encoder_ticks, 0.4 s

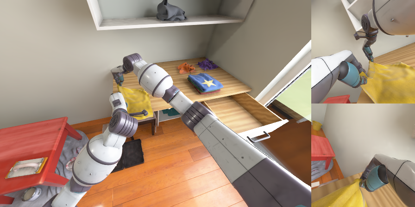R joints 89 1 -51 70 48 -60 -2, 869 266 902, 11 17 -98, 59 78 21, 0, tips 22 49 153, 26 66 155, 6 60 154. L joints 40 24 -29 135 144 90 -121, 656 203 902, 56 20 -80, -66 -48 -58, 0, tips 21 -48 154, 30 -65 156, 5 -60 155. Torso joints 399. Base. Head 0 46. Camera 229 0 1350, 69 0 -72, 0 -100 0
3066,2054,1463,2844,2597,1363,2023,0,22,49,153,26,66,155,6,60,154,2504,2316,1716,3582,3686,3074,670,0,21,-48,154,30,-65,156,5,-60,155,399,0,0,2048,2048,2572

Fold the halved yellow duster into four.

3088,2033,1427,2800,2599,1400,2042,0,25,79,140,29,43,145,7,51,149,2498,2328,1745,3570,3708,3073,676,0,25,-81,141,28,-41,145,7,-50,149,400,0,0,2048,2049,2572
